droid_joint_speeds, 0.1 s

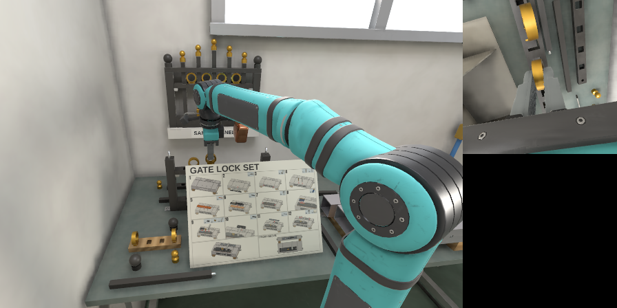R joints -4 -6 98 -4 79 114, 628 20 236, 15 -6 -99, 93 -33 16, 12. Base. Camera -70 323 615, 78 -44 -44, -47 -88 3

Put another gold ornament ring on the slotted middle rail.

[-0.01, -0.02, 0.03, 0.00, -0.01, 0.01, 1.00, 0.000, 0.000, 0.00]
